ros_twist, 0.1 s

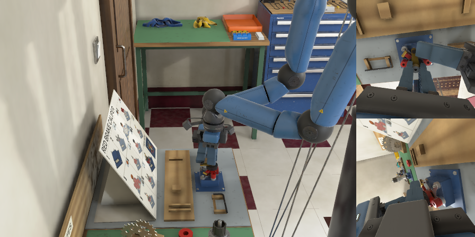R 447 -34 84, 25 89 -37, -10 -36 -93, 0. L 409 -14 95, 0 0 -100, -31 -95 0, 16. Base. Camera 556 1164 881, -2 -88 -47, -100 3 -1

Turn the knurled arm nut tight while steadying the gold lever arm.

right_twist: {linear: {x: 0.000, y: 0.000, z: 0.000}, angular: {x: 0.00, y: 0.00, z: 0.00}}
right_gripper: {position: 0.000}
left_twist: {linear: {x: 0.000, y: 0.000, z: 0.000}, angular: {x: 0.00, y: 0.00, z: 0.00}}
left_gripper: {position: 0.010}
cmd_vel: {linear: {x: 0.000, y: 0.000}, angular: {z: 0.00}}
